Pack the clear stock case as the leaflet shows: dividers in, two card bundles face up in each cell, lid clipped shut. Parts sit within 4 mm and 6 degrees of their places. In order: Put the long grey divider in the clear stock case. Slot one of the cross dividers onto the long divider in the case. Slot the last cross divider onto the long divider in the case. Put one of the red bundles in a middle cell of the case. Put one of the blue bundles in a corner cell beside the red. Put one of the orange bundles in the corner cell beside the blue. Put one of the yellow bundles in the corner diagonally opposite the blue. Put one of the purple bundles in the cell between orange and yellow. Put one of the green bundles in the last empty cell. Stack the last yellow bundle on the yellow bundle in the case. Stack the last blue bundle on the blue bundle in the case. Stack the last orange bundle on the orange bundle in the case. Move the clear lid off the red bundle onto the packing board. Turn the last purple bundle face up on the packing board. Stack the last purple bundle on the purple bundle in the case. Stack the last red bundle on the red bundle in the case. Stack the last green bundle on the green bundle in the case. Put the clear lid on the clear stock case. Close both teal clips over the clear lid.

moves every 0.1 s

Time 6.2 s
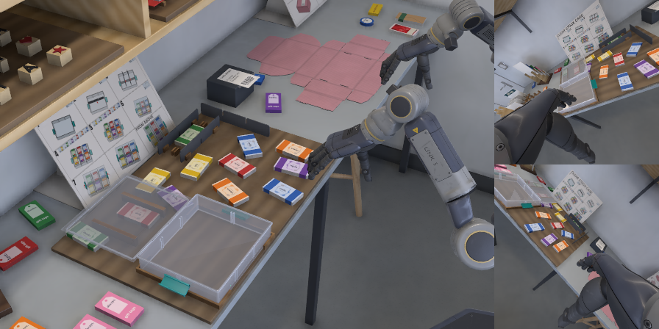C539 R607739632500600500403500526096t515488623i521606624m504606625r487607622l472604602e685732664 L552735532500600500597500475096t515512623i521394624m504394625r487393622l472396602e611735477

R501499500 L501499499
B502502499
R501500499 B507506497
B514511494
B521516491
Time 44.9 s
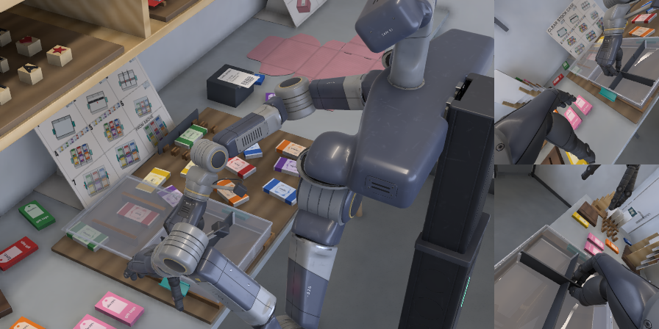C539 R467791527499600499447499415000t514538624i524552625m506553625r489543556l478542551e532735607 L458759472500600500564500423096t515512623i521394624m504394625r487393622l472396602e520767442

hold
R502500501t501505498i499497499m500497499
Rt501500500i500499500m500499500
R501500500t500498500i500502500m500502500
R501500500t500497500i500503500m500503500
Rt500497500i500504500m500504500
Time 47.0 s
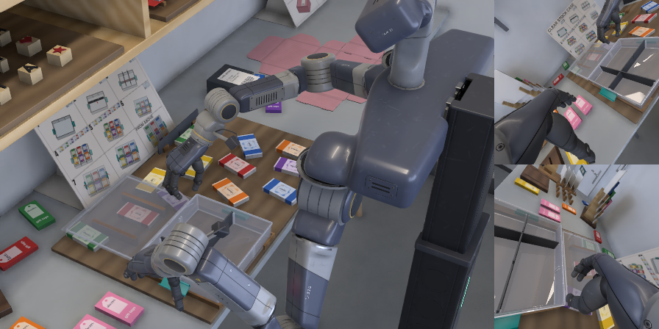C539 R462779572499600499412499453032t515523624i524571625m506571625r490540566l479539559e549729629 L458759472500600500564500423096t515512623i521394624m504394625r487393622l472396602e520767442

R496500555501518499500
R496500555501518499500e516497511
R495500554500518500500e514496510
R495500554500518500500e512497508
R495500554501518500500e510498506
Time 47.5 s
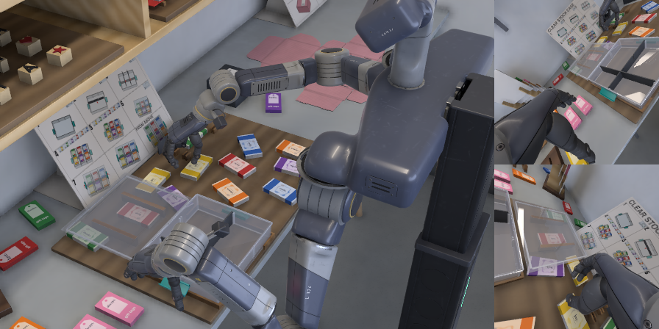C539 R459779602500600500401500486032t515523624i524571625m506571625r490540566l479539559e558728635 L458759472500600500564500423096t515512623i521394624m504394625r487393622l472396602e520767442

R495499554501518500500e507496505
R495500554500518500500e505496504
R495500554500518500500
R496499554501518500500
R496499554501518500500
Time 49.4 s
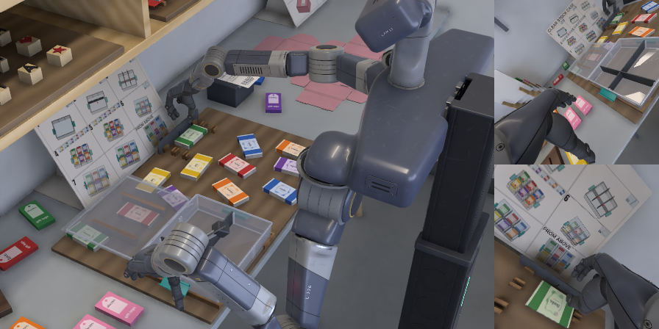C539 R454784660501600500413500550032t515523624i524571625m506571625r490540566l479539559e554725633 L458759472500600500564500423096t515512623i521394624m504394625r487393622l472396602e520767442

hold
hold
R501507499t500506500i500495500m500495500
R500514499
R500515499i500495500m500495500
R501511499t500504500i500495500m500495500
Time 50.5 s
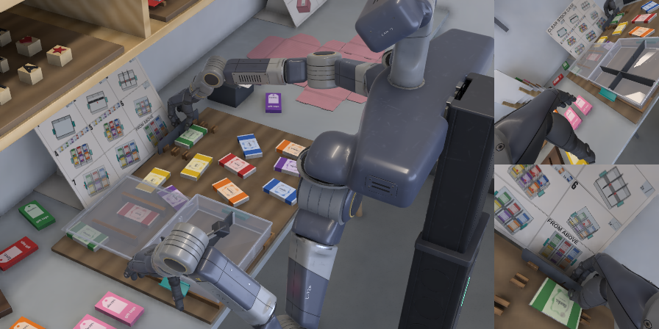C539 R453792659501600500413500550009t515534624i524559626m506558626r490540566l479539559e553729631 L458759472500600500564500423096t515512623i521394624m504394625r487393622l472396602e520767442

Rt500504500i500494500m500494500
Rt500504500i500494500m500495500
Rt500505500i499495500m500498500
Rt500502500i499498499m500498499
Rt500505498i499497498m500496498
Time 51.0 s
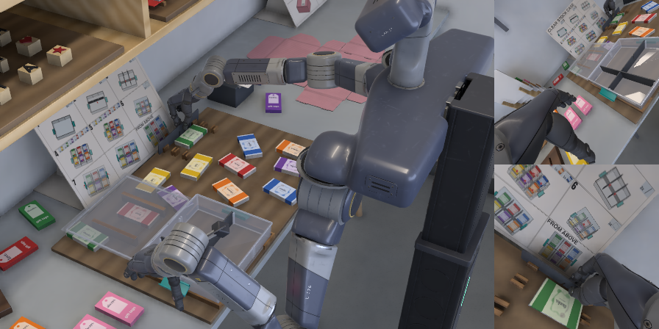C539 R453791659500600500413500550001t515538625i524553627m507553626r490540566l479539559e552729631 L458759472500600500564500423096t515512623i521394624m504394625r487393622l472396602e520767442

R502500500t500509496i498495497m499494496r500500497l500501498
Rt501512495i499495497m499493496l501500497
Ri499495498m499494497l501501497
Ri499496498r500500497l501501498
Ri499496498l501501498
R502498500r500500497l500500498
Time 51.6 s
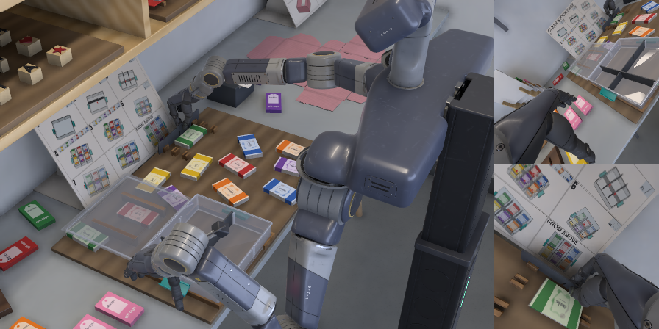C539 R453792659500600500413500550000t515538624i523551626m506552625r490540561l479540555e552729631 L458759472500600500564500423096t515512623i521394624m504394625r487393622l472396602e521767442

R502489500
R503479498i499496498r500501497l500500498
R504473492500497500500
R505473484500493500500e509489509
R507479471500489500500t501512496i499498498m500496498r500501498l500501498e513494509
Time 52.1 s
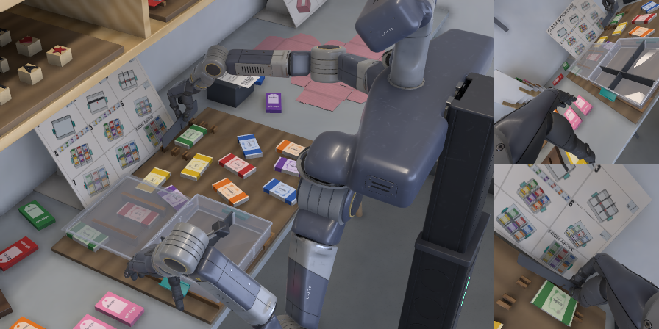C539 R454781656500600500411500545000t515537624i523550625m506551625r490541558l479540553e556725635 L458759472500600500564500423096t515512623i521394624m504394625r487393622l472396602e520767442

R509485460500485500500e514499508
R511490455499482500500e512502506
R511492454499482500500i500498498r500501499l500501499e510503504
R511494454499482500500e508503503
R511495454500482499500e506501502
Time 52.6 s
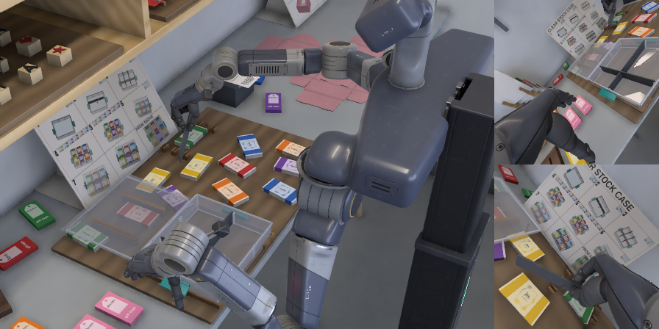C539 R459776632500600500401500515000t515537624i523550625m506552625r490542556l478542551e563726638 L458759472500600500564500423096t515512623i521394624m504394625r487393622l472396602e520767442

R511494454500482499500
R510494455499482500500
R510494455499482500500
R511495455500482500500
R511495454499482500500e494499498
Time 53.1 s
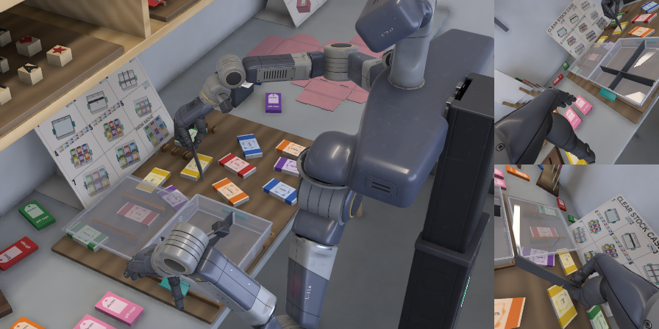C539 R464773607500600501402500481000t515537624i524550625m506552625r490542556l478542551e564727638 L458759472500600500564500423096t515512623i521394624m504394625r487393622l472396602e520767442

R511494455499482500500
R511494455500482500500
R511494455500482499500
R511494454499482499500
R510494455499482500500e485498492
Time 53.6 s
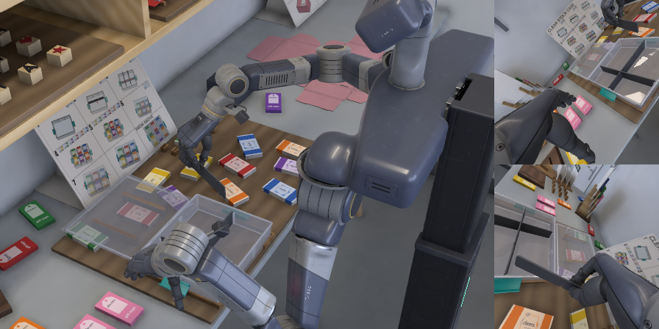C539 R470770582501600501414501449000t515537624i524550625m506552625r490542556l478542551e558727635 L458759472500600500564500423096t515512623i521394624m504394625r487393622l472396602e520767442

R511494455500482500500e483497491
R511494455500483500500e481498489
R511496455499483500500e480500487
R510499456500482500500e480501485
R510505457500483500500e480504483
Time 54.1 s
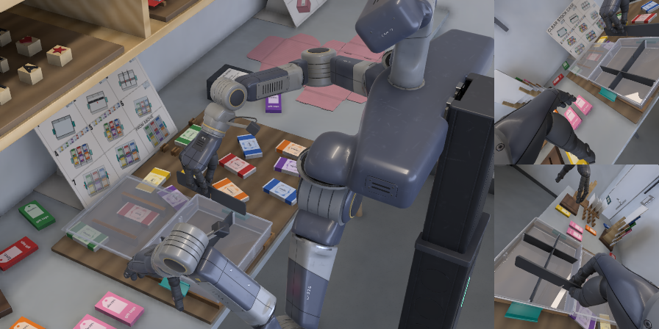C539 R475768557500600501436501423000t515537624i524550625m506552625r490542556l478542551e547726629 L458759472500600500564500423096t515512623i521394624m504394625r487393622l472396602e520767442

R510512460499484500500e483507483
R508517473499489500500
R505517487500495500500
R502510496
R501503500t503512496i499499499
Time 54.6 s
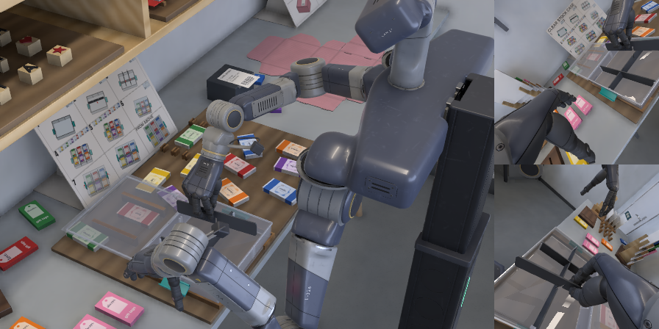C539 R477776544501600501450501413000t515537624i524550625m506552625r490542556l478542551e542730623 L458759472500600500564500423096t515512623i521394624m504394625r487393622l472396602e520767442

hold
hold
hold
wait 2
R502499501
hold
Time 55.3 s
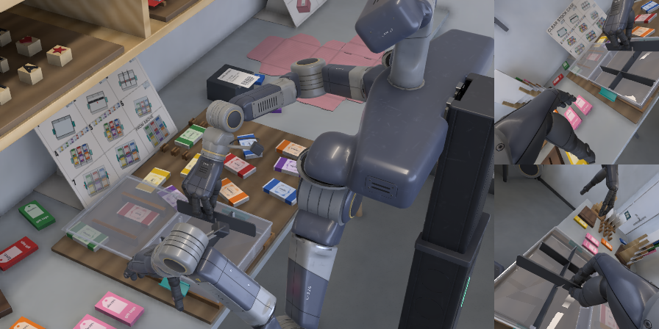C539 R477776544500600501450501413000t515537624i523550625m506552625r490542556l478542551e542730623 L458759472500600500564500423096t515512623i521394624m504394625r487393622l472396602e520767442

hold
hold
R501502501498503501500
R501504501497506501500
R502507500497506500500
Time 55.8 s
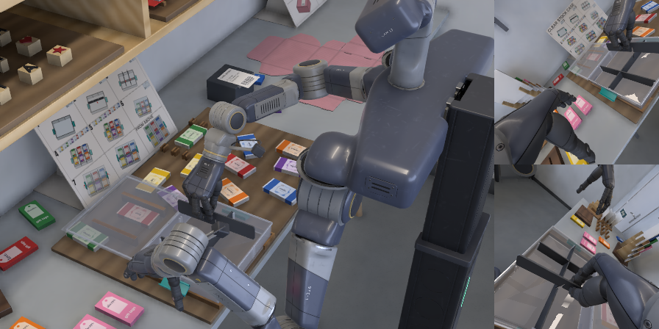C539 R477777545500600498445498416000t515537624i523550625m506552625r490542556l478542551e544731624 L458759472500600500564500423096t515512623i521394624m504394625r487393622l472396602e520767442

R501508500498504500500
R501505500
hold
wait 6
R501500500
R501501500
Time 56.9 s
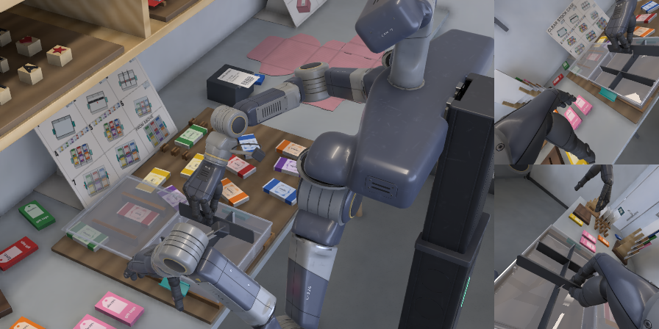C539 R477779544500600497443497418000t515537624i523550626m506552625r490542556l478542551e545733623 L458759472500600500564500423096t515512623i521394624m504394625r487393622l472396602e520767442

R501503500
R501504501
R501505501
R502505501
R502505500
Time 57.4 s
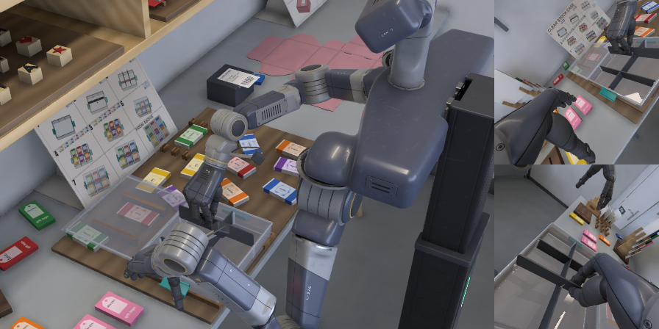C539 R477782545500600497443497418000t515537624i523550626m506552625r490542556l478542551e546735623 L458759472500600500564500423096t515512623i521394624m504394625r487393622l472396602e520767442

Rt501513496i500499499
hold
hold
hold
hold
R501506500
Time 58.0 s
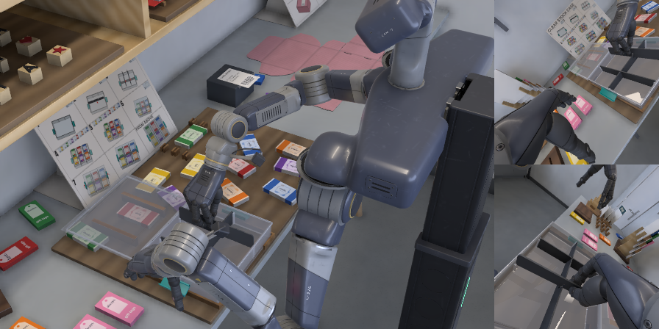C539 R477783544500600497443497418000t515538624i523550626m506552625r490542556l478542551e546735623 L458759472500600500564500423096t515512623i521394624m504394625r487393622l472396602e520767442

R501512500
R502515500e502505499
R501514501
R501511501
R502507500
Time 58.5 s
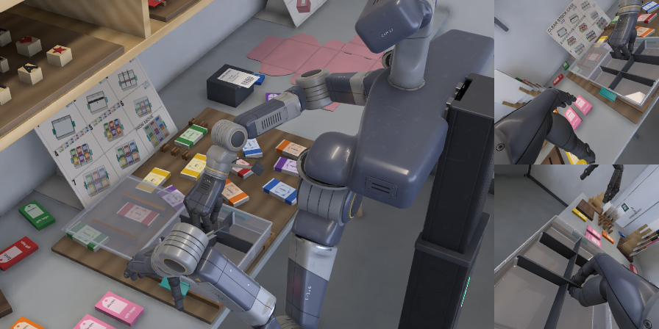C539 R477790544500600497443497418000t515538624i523550626m506552626r490542556l478542551e547738622 L458759472500600500564500423096t515512623i521394624m504394625r487393622l472396602e520767442

hold
R501500501
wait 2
R501500500t502509497m499496498
R501501500t501503499i500499500m500499499
Rt500499500i500501500m500501500
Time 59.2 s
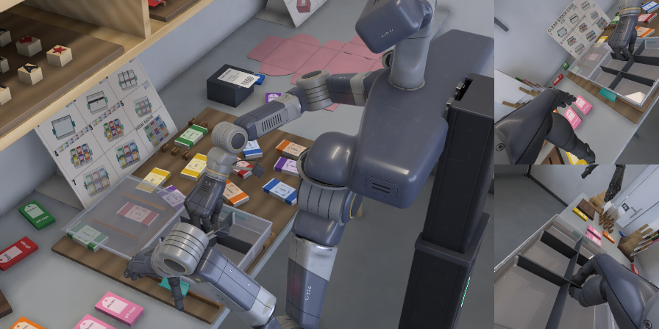C539 R477791544500600497443497418000t515537624i523550626m506552625r490542556l478542551e547739622 L458759472500600500564500423096t515512623i521394624m504394625r487393622l472396602e520767442

Rt500498500i500503501m500502500
Rt500497500i501507502m500504500
Rt500496500i500507501m500505500
Rt500494500i500510500m500508500r500500503l501498504
Rt500498500i500506499m500506500r500499504l500499503
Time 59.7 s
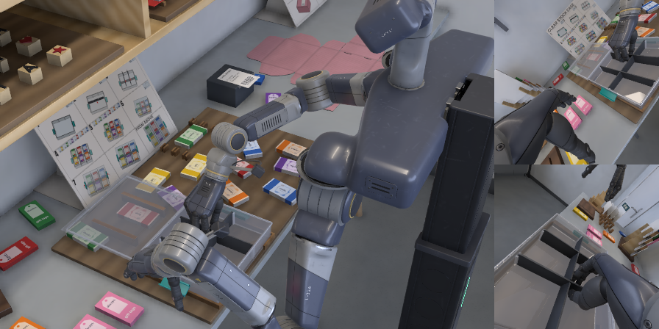C539 R477791544500600497443497418013t514531624i523559627m506560625r490542558l478541553e547739622 L458759472500600500564500423096t515512623i521394624m504394625r487393622l472396602e520767442

Ri500505499r500498507l501498506
R501498500t501500500i500503499m500502500r500499504l500499503
R501489500t501491500i500510499m500510500r500500504l500500503
R502477502t500483500i500517500m500518500r500500502l500500502
R503469512500501500500t500478500i500521500m500520500r500500502
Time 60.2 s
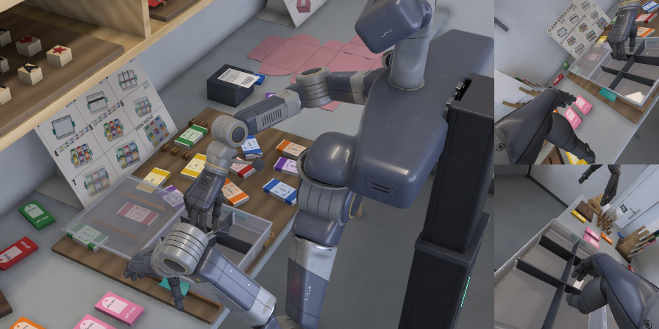C539 R477784545500600497443497418039t515520625i523574626m506574625r490541564l478540558e547737623 L458759472500600500564500423096t515512623i521394624m504394625r487393622l472396602e520767442

R504468524i500516500m500516500r500500502e509484516
R506479538500502500500r500500502l501500501e518488520
R508493548501503500500r500499501e527497520
R508504552501503500500l500500501e531504517
R508509551500502500500t500499500e530506514
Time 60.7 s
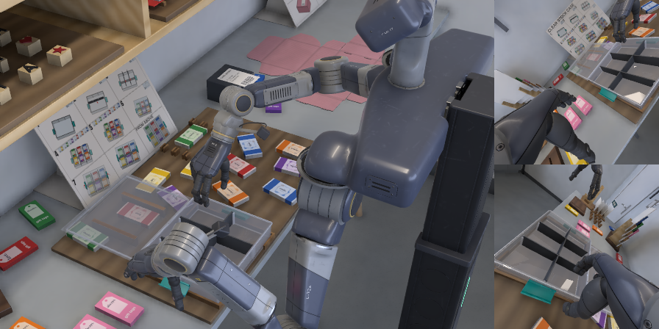C539 R480779569499600497439497421063t515508624i523586625m506586625r490540566l479540559e558733633 L458759472500600500564500423096t515512623i521394624m504394625r487393622l472396602e520767442

R508511551501502499500
R508511552501503499500
R507511551501503500500
R508511551501503500500e521502506
R508511551501503499500e518499505
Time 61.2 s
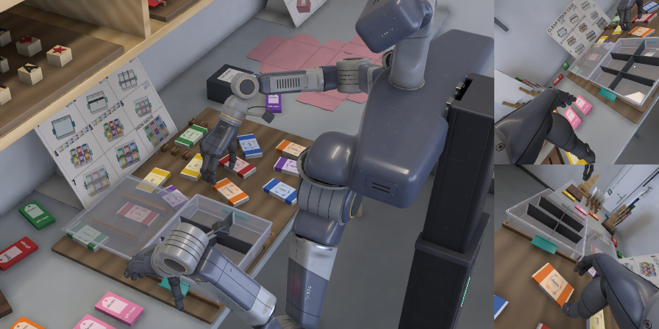C539 R484785597500600499435499424064t515507624i523586625m506586625r490540566l478540559e573737637 L458759472500600500564500423096t515512623i521394624m504394625r487393622l472396602e520767442

R507511551501503499500e515501503
R507511550501503500500e512502502
R507510548501502500500e509500502
R506508539501502500500 L501499500
R505505527
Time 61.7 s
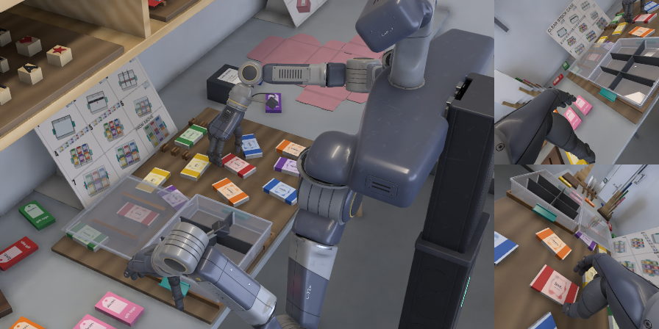C539 R488791622500600500432500427064t515507624i523586625m506586625r490540566l478540559e580737638 L458759472500600500564500423096t515512623i521394624m504394625r487393622l472396602e520767442

R503503513
hold
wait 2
R501499500
hold
hold
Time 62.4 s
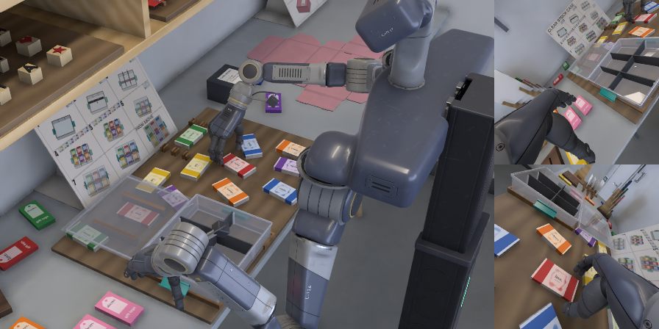C539 R488791624500600500432500427064t515507624i523586625m506586625r490540566l478540559e580737638 L458759472500600500564500423096t515512623i521394624m504394625r487393622l472396602e520767442

hold
hold
hold
R500499499
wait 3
R501507499
R501513499
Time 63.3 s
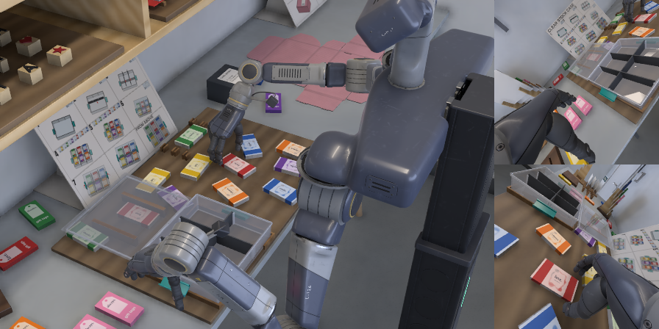C539 R488792624500600500432500427064t515507624i523586625m506586625r490540566l478540559e580738638 L458759472500600500564500423096t515512623i521394624m504394625r487393622l472396602e520767442

R501513499
R501510500
hold
R501503500
R501503500
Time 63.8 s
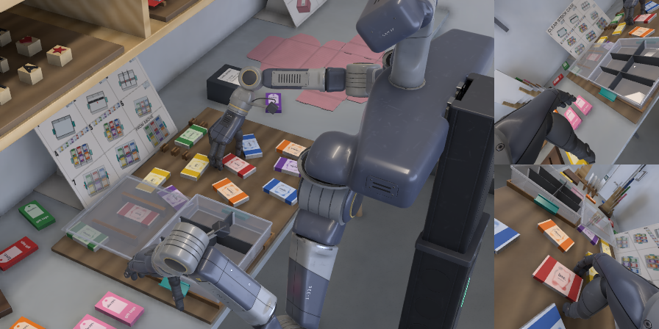C539 R488796623499600500432500427064t515507624i523586625m506586625r490540566l478540559e579740637 L458759472500600500564500423096t515512623i521394624m504394625r487393622l472396602e520767442

hold
Rt500504500i500496500m500496500
R501501500t500505500i500495500m500495500
R501499500
Rt500505500i500495500m500495500
Rt500504500i500495500m500495500
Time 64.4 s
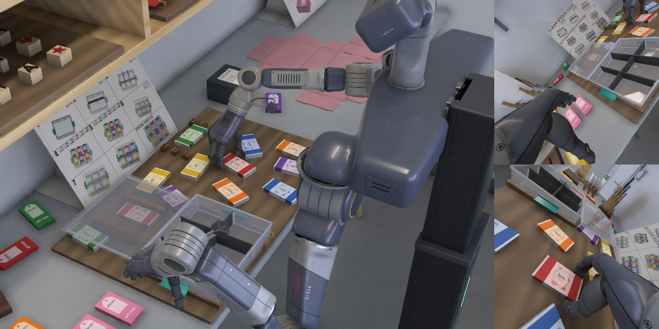C539 R488796623500600500432500427053t515512624i523581625m506580625r490540566l478540559e579740637 L458759472500600500564500423096t515512623i521394624m504394625r487393622l472396602e520767442

Rt500504500i500495500m500495500
Rt500504500i500495500m500495500
Rt500504500i500495500m500499500
Rt500499500i500495500m500501500
Rt500503500i500499500m500499500
Rt500508499i500497499m500496499r500501498l501500499
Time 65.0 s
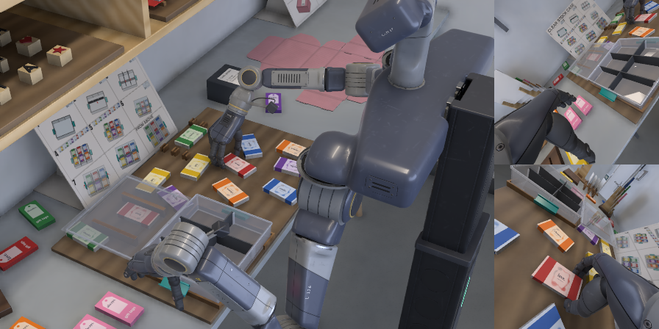C539 R488796624500600500432500427048t515514625i524576626m506577625r490540566l478540559e579740637 L458759472500600500564500423096t515512623i521394624m504394625r487393622l472396602e520767442

Rt501514498i500496499m500494499r500500497l501500497
Rt501512498
Rt501512499i499494500m500493499r500500497
Rr500500497l500500498
Rl500500498
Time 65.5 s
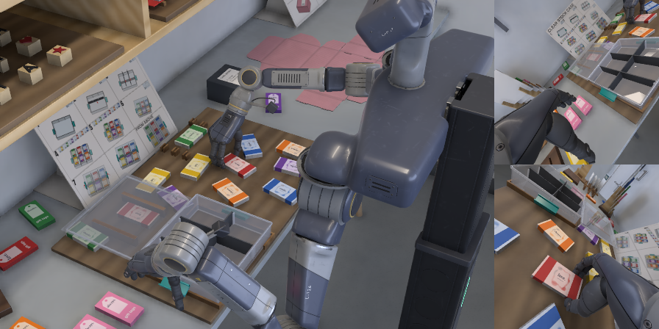C539 R488796624500600500432500427046t515515625i524576626m507576625r490540561l479540556e579740637 L458759472500600500564500423096t515512623i521394624m504394625r487393622l472396602e520767442

R501498499r500500497l500501498
R499490494501500501500
R496480486502499502500i500494499r500501497l500501498e499491504
R492476472503498504500e496490504
R488475459504497506500e493491503
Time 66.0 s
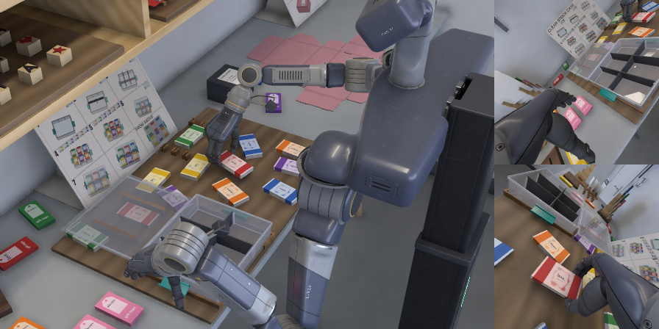C539 R485788615495600504433500425046t515515625i524576626m507576625r491541558l479541553e579737638 L458759472500600500564500423096t515512623i521394624m504394625r487393622l472396602e520767442

R486477452505496507500t501513498r499501498l500501498
R485479452505496507500
R484482451505496508500
R484482450505496508500r500502499e475489497
R485482450505496508500
